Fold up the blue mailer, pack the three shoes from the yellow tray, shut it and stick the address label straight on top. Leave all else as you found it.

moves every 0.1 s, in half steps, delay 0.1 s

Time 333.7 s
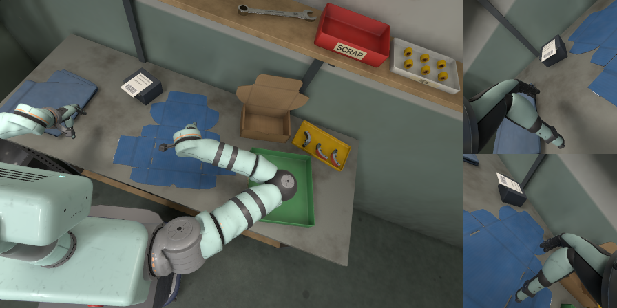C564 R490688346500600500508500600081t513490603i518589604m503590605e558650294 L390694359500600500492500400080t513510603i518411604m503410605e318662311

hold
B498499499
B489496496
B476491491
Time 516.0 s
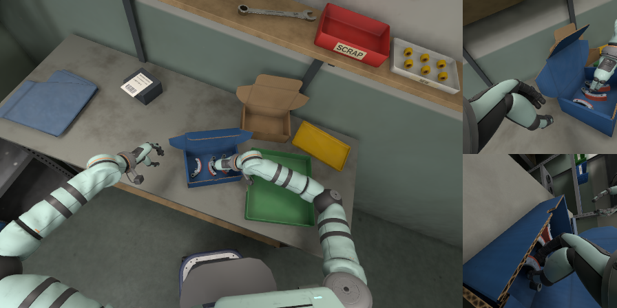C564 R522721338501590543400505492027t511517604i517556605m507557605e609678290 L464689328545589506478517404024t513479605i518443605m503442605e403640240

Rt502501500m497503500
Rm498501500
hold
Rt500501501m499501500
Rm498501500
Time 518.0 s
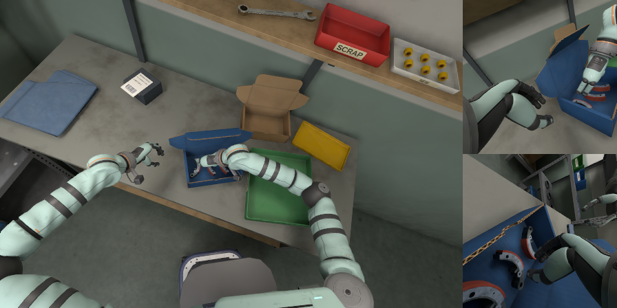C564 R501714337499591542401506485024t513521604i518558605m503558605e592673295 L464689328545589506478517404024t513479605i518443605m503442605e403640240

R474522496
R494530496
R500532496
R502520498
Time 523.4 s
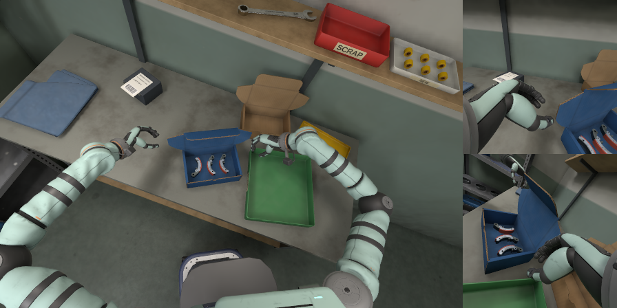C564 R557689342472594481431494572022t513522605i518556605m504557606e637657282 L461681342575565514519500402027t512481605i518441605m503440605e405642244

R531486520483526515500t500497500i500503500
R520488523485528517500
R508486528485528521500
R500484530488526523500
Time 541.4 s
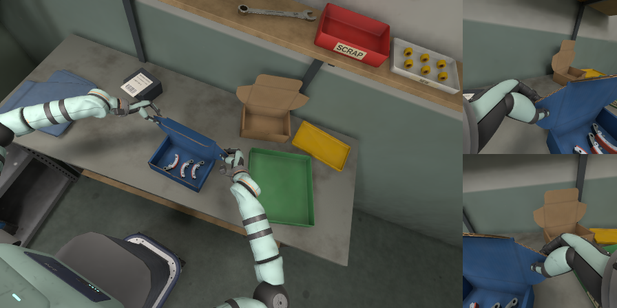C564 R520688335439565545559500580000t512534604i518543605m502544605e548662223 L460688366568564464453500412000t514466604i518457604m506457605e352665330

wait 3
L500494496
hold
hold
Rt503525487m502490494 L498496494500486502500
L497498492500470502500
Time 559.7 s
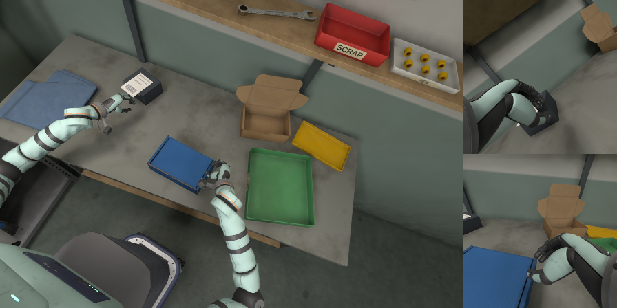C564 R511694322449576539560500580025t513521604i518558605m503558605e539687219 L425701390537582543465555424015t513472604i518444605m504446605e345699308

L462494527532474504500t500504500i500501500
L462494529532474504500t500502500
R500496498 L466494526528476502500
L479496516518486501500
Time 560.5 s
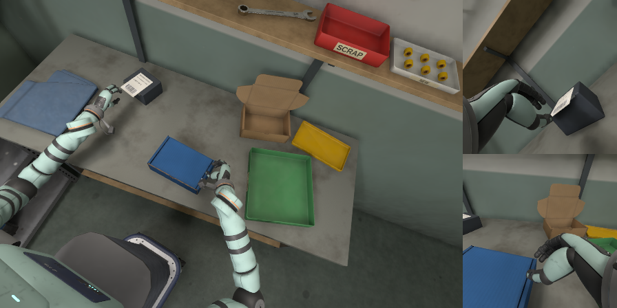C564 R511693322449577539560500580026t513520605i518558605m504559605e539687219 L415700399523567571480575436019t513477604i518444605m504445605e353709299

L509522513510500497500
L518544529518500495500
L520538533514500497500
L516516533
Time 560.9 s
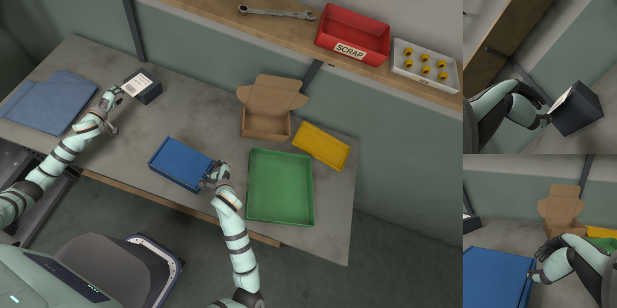C564 R511694322449577539560500580026t513520605i518558605m504559605e539687219 L418707404524560576482580443019t513477604i518444605m504445605e362712298

L510504533502500500500
L508498530
L505496518
hold
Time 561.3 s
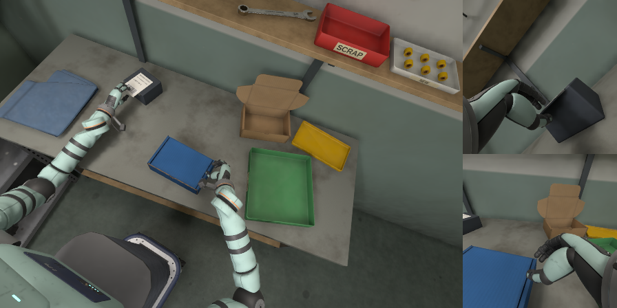C564 R511693322449577539560500580026t513520605i518558605m504559605e539687219 L420708410524559577482581444019t513477604i518444605m504445605e367710302

hold
Lt500498500i500501500m500503500
Lt500495500i500503500m500505500
Lm500505500
Lt500496500i500504500m500505500
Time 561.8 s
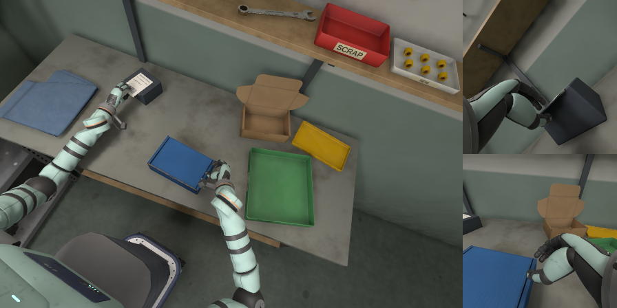C564 R511693322449577539560500580026t513520605i518558605m504559605e539687219 L420707411524559577482581444013t513473604i518447605m504449605e367710302

Lt500496500i500504500m500505500
Lt500496500i500504500m500505500
Lt500496500i500504500m500500499
Lt500496500i500504500m500500499
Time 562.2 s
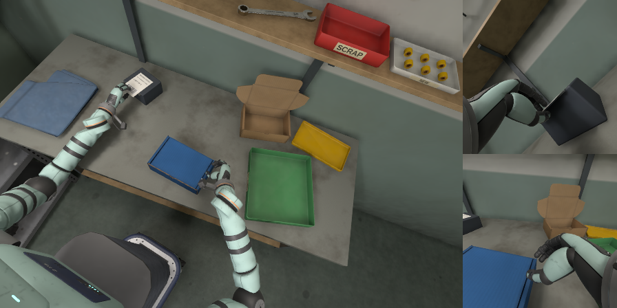C564 R511693322449576539560500580026t513520605i518558605m504559605e539687219 L420707411524559577482581444006t513469604i518451605m504451607e367710302

Lt500496500i500504500
Lt500495500i500499500
Lt500494498i500504498m500503499
Lt501487494i499510496m500505498
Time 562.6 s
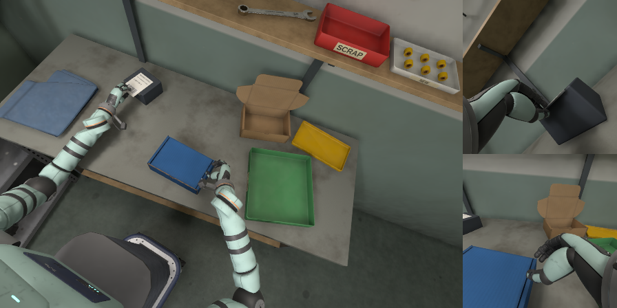C564 R511693322449576539560500580026t513520605i518558605m504559605e539687219 L420707411524559577482581444003t513466605i518451605m504450606e367710302

Lt502482491i499514494m500508496
hold
Lt502485493m500509496
hold
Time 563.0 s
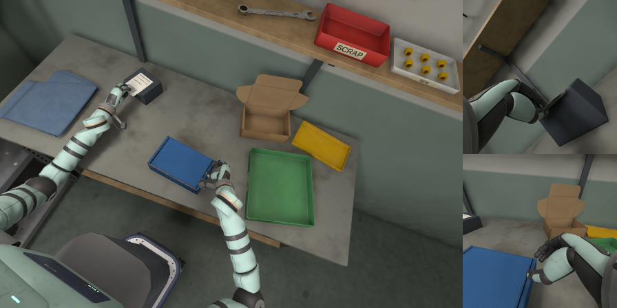C564 R511694322449576539560500580026t513520605i518558605m504559605e539687219 L420707411524559577482581444000t513464603i518454605m503451605e367710302

Lm501509496
L498500498
L498486498
L500470498
L502456502
L504444504
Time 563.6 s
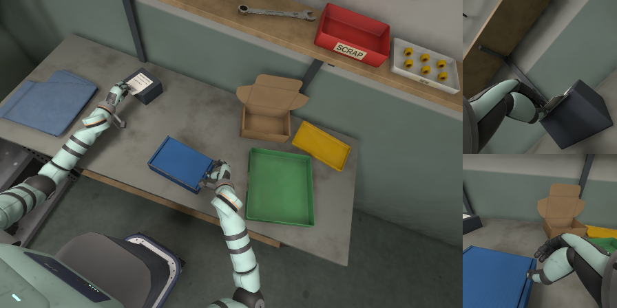C564 R511694322449577539560500580026t513520605i518558605m504559605e539687219 L420703411524559577482581444000t513463603i518455604m504452605e365708304

L504438504
L506434502
L499430492e482474525
L495428480e475478518
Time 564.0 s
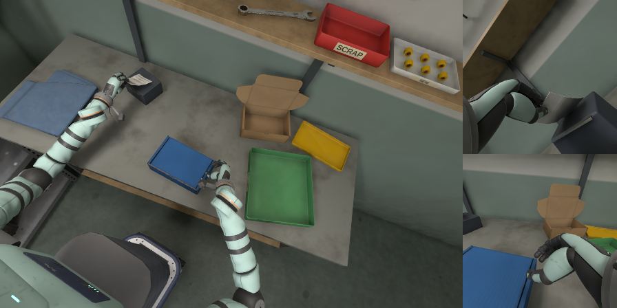C564 R511693322449576539560500580026t513520605i518558605m504559605e539687219 L422690412524559577482581444000t513462602i518455604m504453604e362703310

L495454482e487488509
L497482492e498496504
Le502498502
Lt502488495
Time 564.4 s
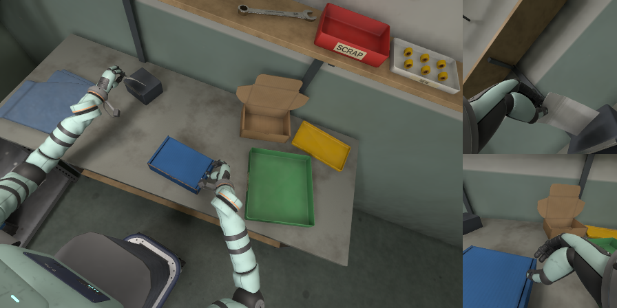C564 R511693322449576539560500580026t513520605i518558605m504559605e539687219 L421683410524559577482581444000t513462602i518455604m504453604e360702311

hold
hold
L498496498
hold
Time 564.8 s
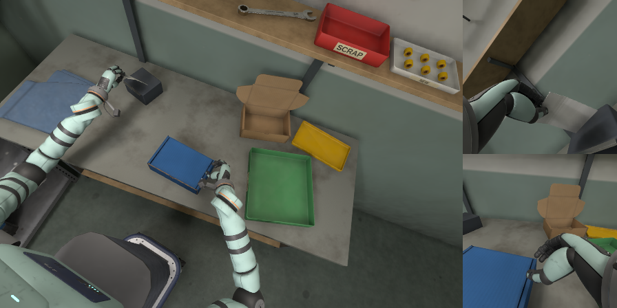C564 R511693322449576539560500580026t513520605i518558605m504559605e539687219 L421683410524559577482581444000t513462603i518455604m504453604e360701311

L498496498
hold
hold
R498498500 L523496458504498498500
L548496418506496498500
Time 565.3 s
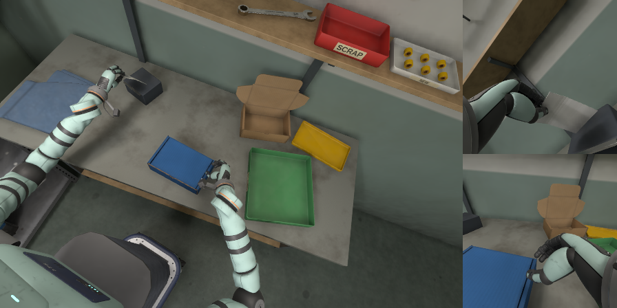C564 R511694322449577539560500580026t513520605i518558605m504559605e539687219 L423683407524558578483581444000t513462603i518455604m504453604e361704308

R500498498 L557494404506494500500
R500498498 L557494404508492499500e554546444
L556496406508492497500
L556496406506494498500
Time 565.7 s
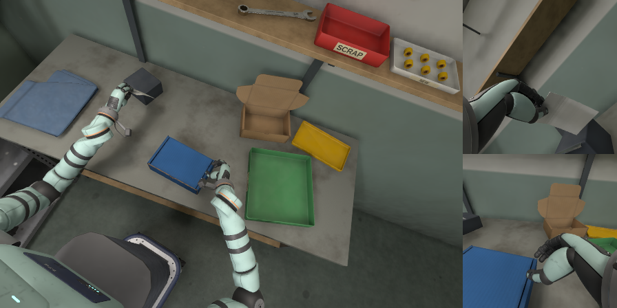C564 R511694322449576539560500580026t513520605i518558605m504559605e539687219 L435682386521554582486584448000t513462603i518455604m504453604e373714296

L558496406506494498500e537520455
L558494406508494499500e515508479
R498496498 L556496406508494499500e511504491
L556498408506494498500e516500497
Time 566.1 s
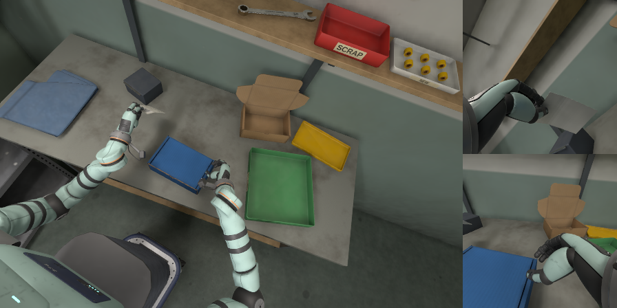C564 R511694322449576539560500580026t513520605i518558605m504559605e539687219 L447682366517550585489587451000t513462603i518455604m504453604e379717289

L556498408506494498500e522496502
L556496406506494500500e528494506
L556498406506496500500e538494505
L556498408506496500500e549498487
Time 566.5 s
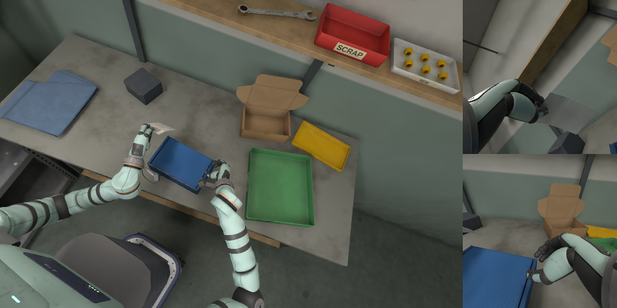C564 R511694322449576539560500580026t513520605i518558605m504559605e539687219 L461682343514545588493589456000t513462603i518455604m504453604e385717289

L560502414506494500500e560500468
L565506421506496500500e565496461
L572520441e561490478
L569534461500500498500t502489496i499511495e552482502
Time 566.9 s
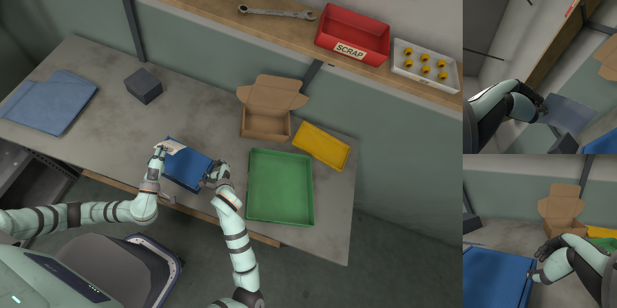C564 R511694322449576539560500580026t513520605i518558605m504559605e539687219 L476685328511542590494591458000t513462603i518455604m504453604e398716282

L543546479e525486510
L513552487e498500500
L495552490e487508491
L491546491
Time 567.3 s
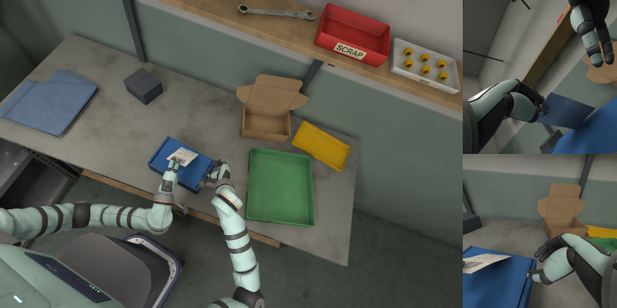C564 R511694322449576539560500580026t513520605i518558605m504559605e539687219 L479696325511542590495591458000t513462603i519455604m504453604e400715282

L491542489
L493538488
L495522492
hold
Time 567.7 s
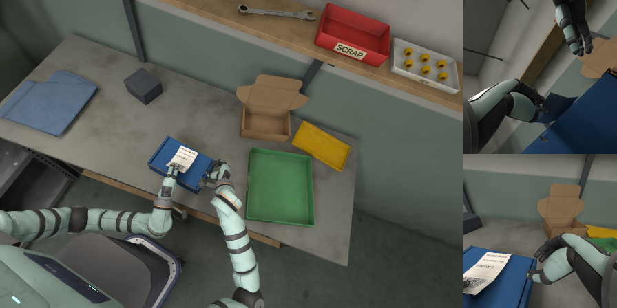C564 R511694322449576539560500580026t513520605i518558605m504559605e539687219 L478704323512542590495591458000t513462603i519455604m504453604e397717279

hold
L496496500
hold
hold
R496496500
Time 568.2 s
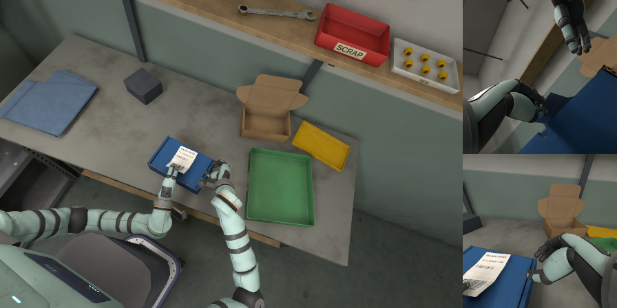C564 R511694322449576539560500580026t513520605i518558605m504559605e539687219 L478704323512542590495591458000t513462603i519455604m504453604e397717279

L496496500
hold
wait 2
R469504518504486496500 L494498500500504500500
R443510540507472489500 L490498501500510500500t502489495i497512494
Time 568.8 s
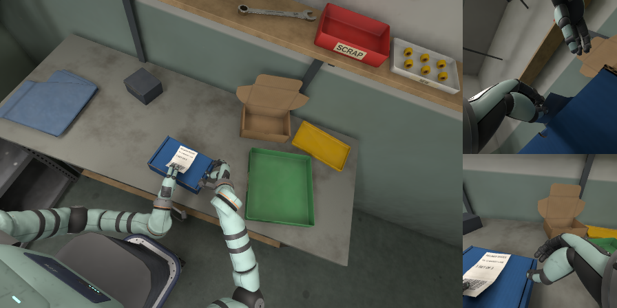C564 R508694324448577538557499582026t513520605i518558605m504559605e538687221 L478703324513542590494591458000t513462603i519455604m504453604e396717279

R433512549509468487500 L486498503500512500500
R433514547509468489500 L486496503500510500500
R435514545509466489500 L492496501500506500500
R441510542509468489500
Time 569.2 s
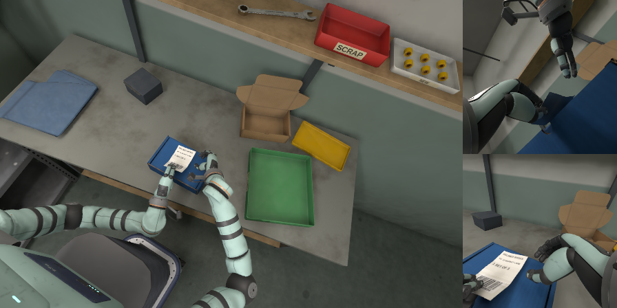C564 R494698334446579529534489593026t513520605i518558605m504559605e532688232 L476703324519543588491590458000t513463603i514455604m504455604e391718282

R462504525506482494500
hold
hold
hold
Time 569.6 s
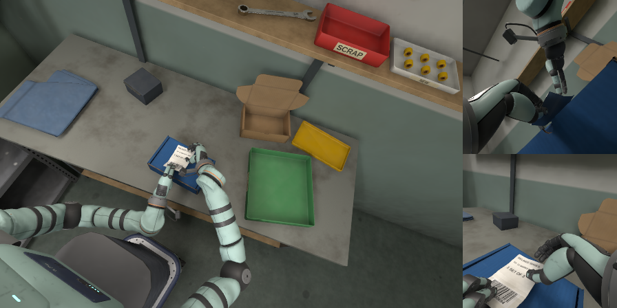C564 R490699338446580527526486595026t513520605i518558605m504559605e530688236 L476703324519543588491590458000t513463603i514455604m504455604e391718282

L498498498
hold
L498498498
hold
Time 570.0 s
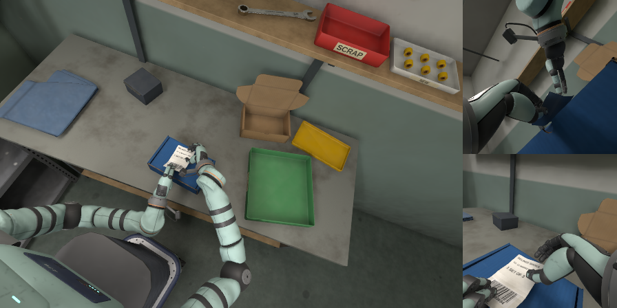C564 R490699338446580527526486595026t513520605i518558605m504559605e530688236 L476704324519543588491590458000t513463603i514455604m504455604e391718282

hold
L498498498500506500500
L498498498500510500500
L496498498500512500500
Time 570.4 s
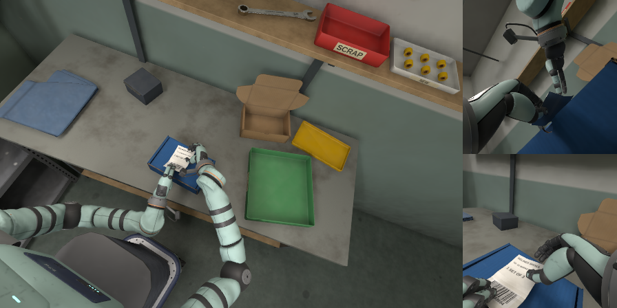C564 R490699338446580527526486595026t513520605i518558605m504559605e530688236 L476704324522543588489590459000t513463603i514455604m504455604e390718283

L496496498500510500500
L496496498502506500500
hold
Lt502489495i502513494
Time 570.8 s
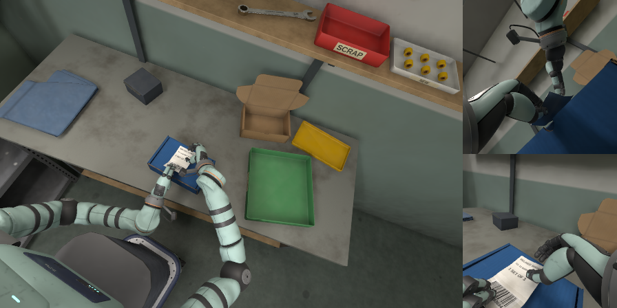C564 R490699338446580527526486595026t513520605i518558605m504559605e530688236 L476704324527542587487591460000t513463603i514455604m504455604e387717285

hold
R496498500
R488508503
R482520507
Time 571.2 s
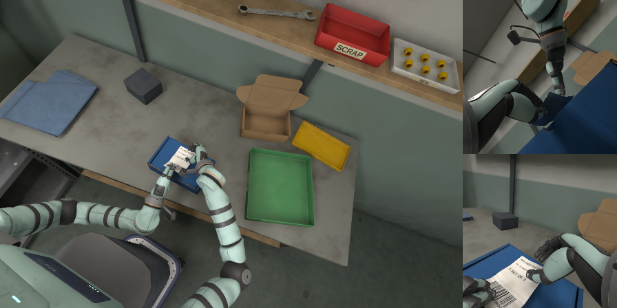C564 R489699338446580527526486595026t513520605i518558605m504559605e529688236 L476704324527542587487591460000t512463603i514455604m504455604e387717285

R482524507
R484522505
R490520501
R496518498
